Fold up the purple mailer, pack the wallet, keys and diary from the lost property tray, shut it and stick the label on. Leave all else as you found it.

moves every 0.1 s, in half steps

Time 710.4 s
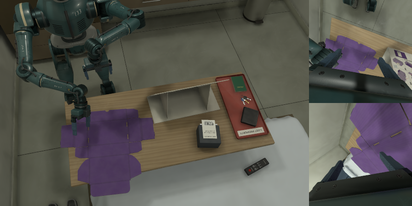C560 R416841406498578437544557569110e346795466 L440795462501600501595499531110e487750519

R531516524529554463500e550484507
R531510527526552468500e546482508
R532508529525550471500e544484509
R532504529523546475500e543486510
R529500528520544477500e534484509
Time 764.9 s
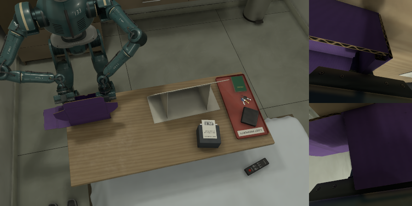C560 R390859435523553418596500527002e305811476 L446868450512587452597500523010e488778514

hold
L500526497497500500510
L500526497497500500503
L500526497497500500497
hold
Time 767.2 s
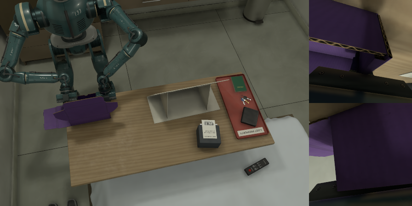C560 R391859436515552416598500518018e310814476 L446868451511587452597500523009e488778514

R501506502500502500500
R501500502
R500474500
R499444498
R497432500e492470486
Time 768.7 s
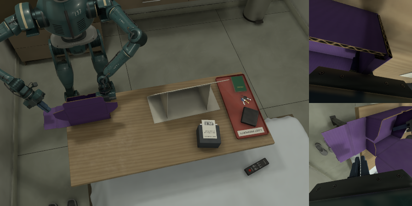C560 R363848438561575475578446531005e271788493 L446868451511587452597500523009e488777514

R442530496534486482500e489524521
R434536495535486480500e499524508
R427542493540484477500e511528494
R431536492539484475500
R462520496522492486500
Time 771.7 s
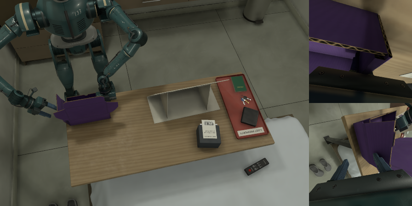C560 R373850436570571497570431517075e279795487 L446868451511587452597501523009e488777514

R538486506497500510500
R549482508496502508500
R556482508494502509503
R548496504493504513500e531490471
R533510497489506516500e532490473
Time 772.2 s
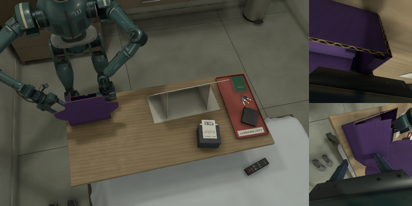C560 R385847438562578491578440519078e286793480 L446868451511587453597500524009e488777514

R525518493486506518500
R522520493487506520482
R524520492487506520500
R525520493488504517475
R522522496488504517500
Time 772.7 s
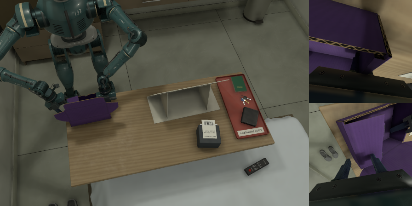C560 R392851437548585479587456522055e295793474 L446869451512588453597500524009e488777514

R518520497489504516500
R510522500490504513500
R503524500488504511500
R497526500489504516500
R497526500487502523492
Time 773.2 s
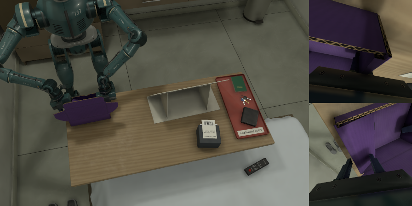C560 R394857437535588468593471523053e302795471 L446868451512588453597500524009e488777514

R496524498487502525500
R493526498487502525489e535500486
R490524497486502521500
R492524499486502518496
R492522499488500517500
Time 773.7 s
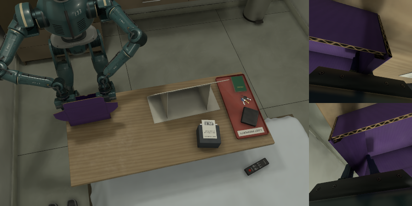C560 R392863437517588455597493524036e310796468 L446868451511587453597500523009e488777514

R493518498489500516500
R496510498493502510500
R499504498498500504464
R494500499
R489500496
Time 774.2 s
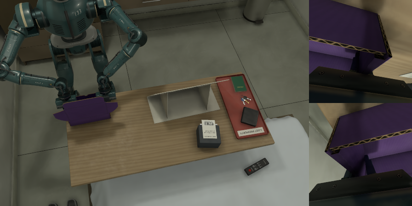C560 R391864436513586452597499524022e312797468 L446868451511588453597500523009e488777514

R489500496
R490500497
R497500500500500503500
hold
hold
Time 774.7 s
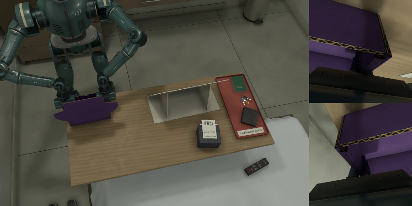C560 R390864436512586451597499524009e311797468 L446868451511587453597500523009e488777514

R499508498501500502508
R499514498
R499522498
R499526498
R497526500
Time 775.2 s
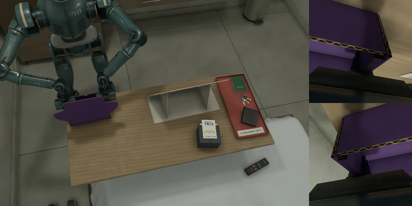C560 R390867436512586451597499524010e311798469 L446869451511588453597500523009e488777514

R498524501
R498522501498500501508
R497520500498500501500
hold
R497518500498500501510
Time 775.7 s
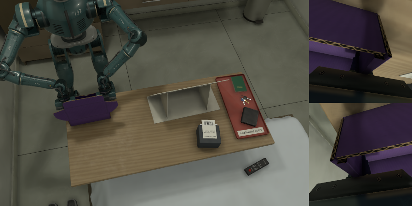C560 R390867436512587452597500524014e312798469 L446869451511588453597500523009e488777514

R499518498497502500503
R499518498497502500497
hold
hold
hold
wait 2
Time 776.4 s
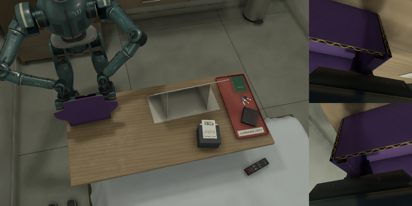C560 R390867436512587452597500524016e312799469 L446869451511588453597500523009e488777514

R497514500497500500515 L501502494494502499521
R497510500e502498499 L499500496
R498506501
R500498503 L500496500
R497474510 L500474507
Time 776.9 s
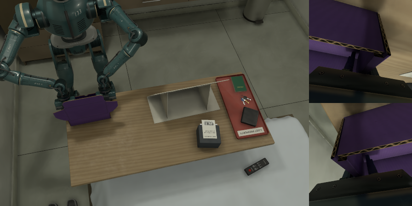C560 R389866437511587453597500523031e312797468 L446867451511587452597500523030e489777514

R497446515 L498446514
R499432518 L495432516e513454513
R496434518 L496434518e511450514
R496436518 L496436518e509454516
R495438516500496500500 L490438520503498500540
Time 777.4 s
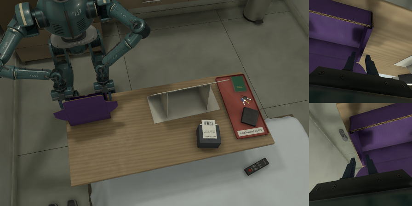C560 R388848442512587451597500524031e308790468 L444849456511587451597500523030e492766518

R487448515499476498500 L466452528510498503540
R475464514499454496500 L441468535515496503540
R473472513500444493500 L428476537519496505540
R473472513500442493500e417474546 L428478540521496504540e458480474
R473470513500442493500e425472550 L430476541521494504540e456480476
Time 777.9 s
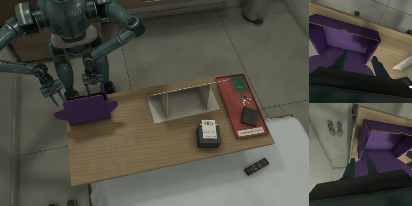C560 R382838446537585462576496564031e290783476 L428840466510593466596500527075e485759515

R473470513500440493500 L429476539520494507540e457486477
R473472513500440493500 L429478539520496507500
R473472513500442493500 L435478537519496505500
R473472513500442493500 L460486523
R474470515500440493500 L486496508504498502500
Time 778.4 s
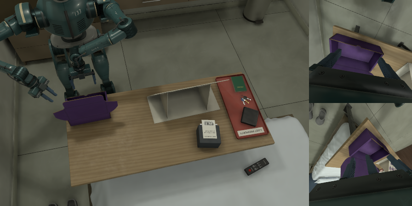C560 R374830449558581488530493595031e275779488 L413835474506598480595500531110e476756509

R475472517500440493500
R472472516500442493500
R472470516500442493500
R475472514500444493500
R486484508499466496500
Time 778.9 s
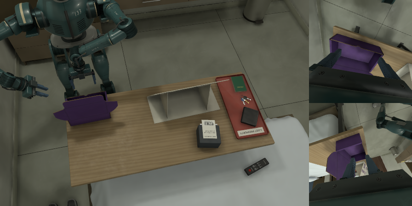C560 R366822453561577519479493597031e274780489 L413835474506598480595500531110e476756509

R495496504499488498500
hold
R500500500
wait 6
B500502499
B500505498
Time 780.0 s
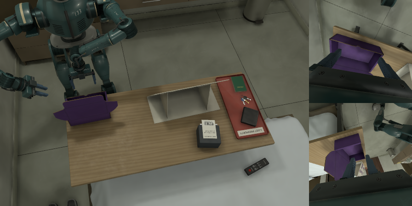C560 R366822453561577520476494597031e274780489 L413835474506598480595500531110e476757509

B499507497
B499509496
B499511495
B499513494
B498515493
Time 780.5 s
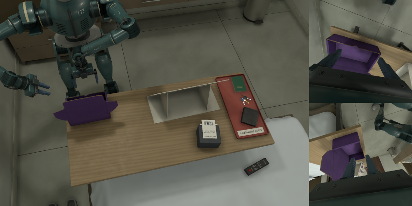C560 R369822455561577519478494597031e278780493 L416835475506598480596500529110e480757510

B498517493
B498519492
B498521491
B498523489
B498525489
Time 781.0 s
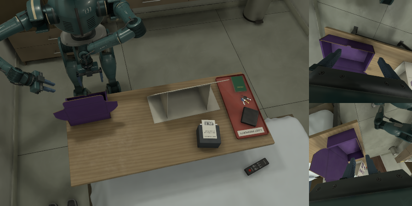C560 R376822460562577517481494598031e286780501 L423835479505598480597500526110e488757511

B498527488
B498528488
B497529487
B497531486
B497533485
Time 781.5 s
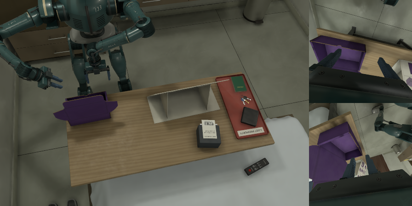C560 R385822467563577514486494599031e297780512 L433835483504598480598500521110e500757512

B497534485
B497535485
B497536484
B497536483
B497537483
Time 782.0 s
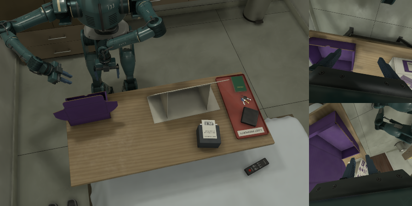C560 R397821474564577510492494600031e312780525 L446835487503598480599500515110e514757512

B497538483
B497539483
B497539483
B497539483
B497539482
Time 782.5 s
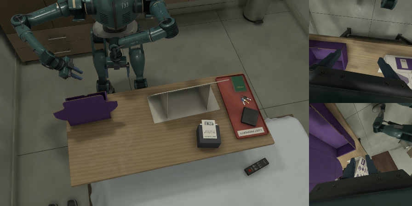C560 R411821481564577505499494600031e329780537 L461835491501598479600500508110e530757511

B496540482
B496540482
B497539483
B497539483
B497539483
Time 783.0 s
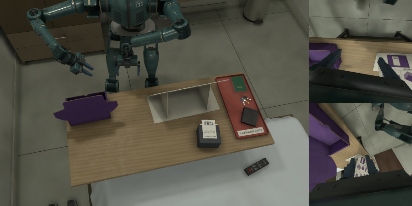C560 R425822488564577501506494600031e348780549 L476835494500598479600500502110e546757510

B497538483
B497537483
B497536484
B497535484
B497534485
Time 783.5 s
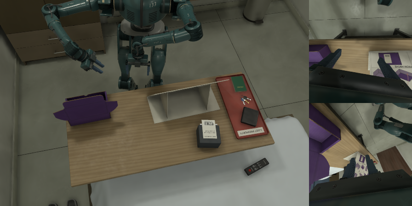C560 R439821493564577497512494599031e366780559 L490835496499598479600500495110e561757507

B497533485
B497532486
B497531487
B497529487
B498527487
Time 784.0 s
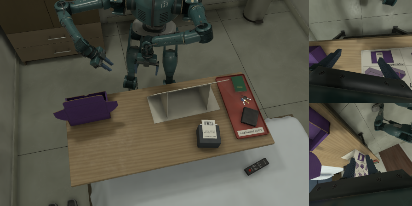C560 R451821497564577493518494598031e382780567 L502835497497598480599500490110e574757504

B498526488
B498524490
B498522491
B498520491
B498518491
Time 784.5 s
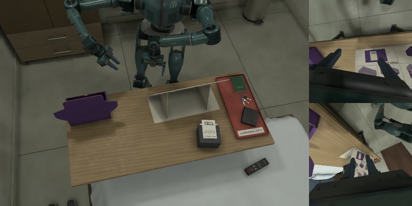C560 R460821499564577491521494597031e393780572 L511835497497598480599500486110e583757501

B498517492
B499515494
B499512495
B499509496
B499508497
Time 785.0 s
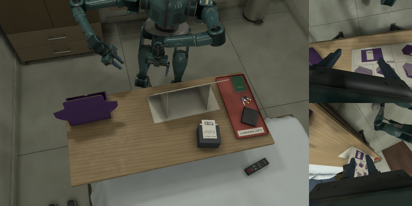C560 R466822500563577489524494597031e400780574 L516835497496598480599500483110e589757499

B500506497
B500503498
hold
hold
hold
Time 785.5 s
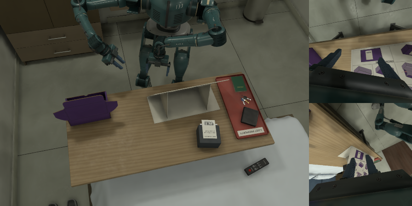C560 R466822500563577489524494597031e402780575 L517835497496598480599500483110e590757499

hold
L553500507500502500500
L608502513
L629502515500502500500e624492521
L627502514e625494533
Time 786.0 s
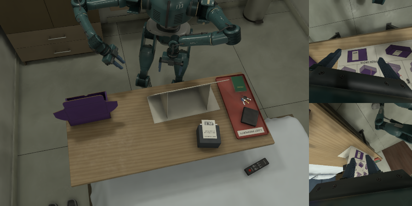C560 R467821500563577489524494597031e402780575 L540835500495598480598501481110e608756501

L625502515499502498500e628502546
L628502516499504498500e630508562
L628502516
L628502516503502498500
L628500516508504497500
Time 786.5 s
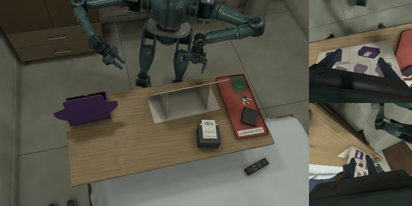C560 R467821500563577489524494597031e402780575 L574835505495598481598501478110e645760521

L628498516513504497500
L629498517513504500500
L630500519507504502500
L629506520498502501500
L627508519492502499500
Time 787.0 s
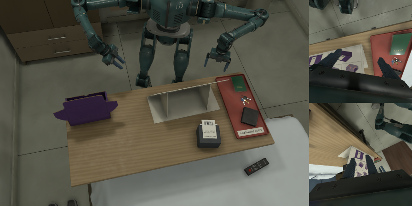C560 R467821500563577489524494597031e402780575 L608836510491598485597505475110e667784565

L627508514491502494500
L622508508492500493500
L610508489496500495500e487526563
L599510472500502497500e495510519
L586512452500504497500e503494485
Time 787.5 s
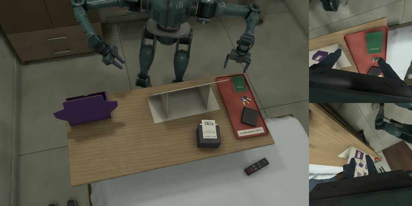C560 R467821500563577489524494597031e402780575 L637838508493598481596501473110e664795589

L573514434499504498500e510482457
L559516412499504498500e513474432
L550520397499504498500
L544520386499504498500
L539520382499504498500
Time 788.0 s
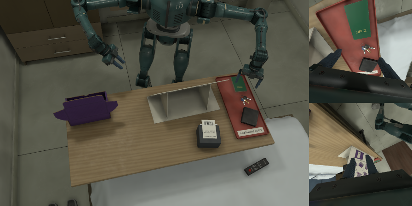C560 R467821500563577489524494597031e402780575 L652843482493598481595501468110e667786569

L536520379499504498500
L536522379499504498500
Re501500502 L533522385497504500500e456470380
L531520393497504500500
L521514426
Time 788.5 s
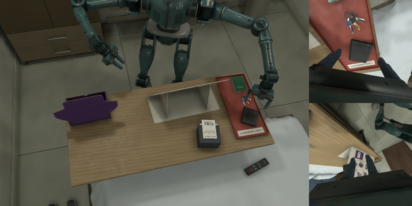C560 R467822500563577489524494597031e402780575 L662850452492598482594501465110e658775536

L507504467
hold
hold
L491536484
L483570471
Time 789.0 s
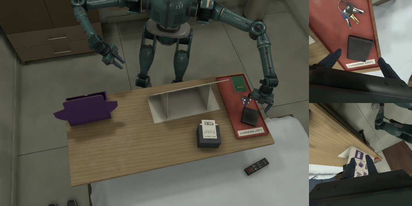C560 R467821500563577489524494597031e402780575 L661855448493598481594500465110e654776530

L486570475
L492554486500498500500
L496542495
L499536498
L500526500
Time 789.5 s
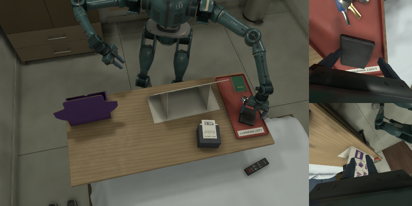C560 R466821501563576489524494597031e402780575 L659865445491598481594502466110e649783523

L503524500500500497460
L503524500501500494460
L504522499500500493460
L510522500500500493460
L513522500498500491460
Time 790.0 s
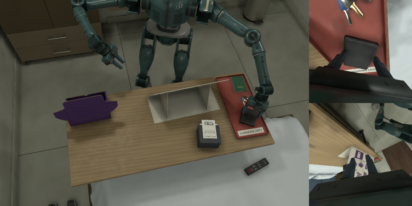C560 R466822501563577489524494597031e402780575 L659865445490598481594503466078e648783522

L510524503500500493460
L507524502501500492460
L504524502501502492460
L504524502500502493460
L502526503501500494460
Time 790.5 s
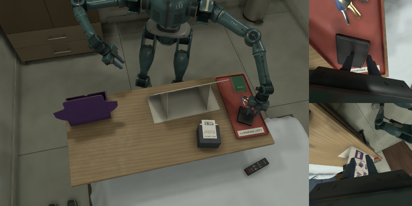C560 R466821501563576489524494597031e402780575 L660865445492598479594501466031e649783523

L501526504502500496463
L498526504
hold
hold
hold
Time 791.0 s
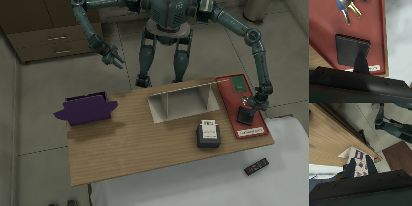C560 R466821501563576489524494597031e402780575 L659865445492598480594500466000e649783523

hold
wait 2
L500500503502502499540
L497476502502500499540e509476508
L494468505502500499540
L490474510500500500540
